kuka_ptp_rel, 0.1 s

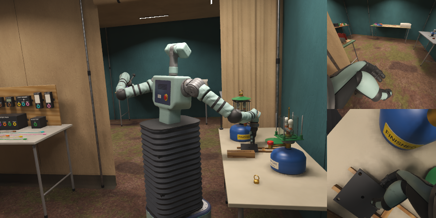R joints 33 44 -31 77 89 -122 25, 408 -378 40, -62 -49 -61, 49 37 -79, 30, tips 13 18 104, 18 61 105, 4 61 105. L joints -67 23 92 115 123 -86 74, -3 621 388, 65 -19 -74, -8 -98 19, 30, tips 13 -18 104, 18 -61 105, 3 -60 105. Torso joints 263. Base. Camera -924 -1566 638, 47 86 -18, 87 -49 -7

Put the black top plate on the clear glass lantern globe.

R: PTP_REL {A1 -0.19, A2 0.15, A3 0.05, A4 0.21, A5 0.03, A6 0.04, A7 -0.02}
R: GRIP(29.9)
L: GRIP(30.2)
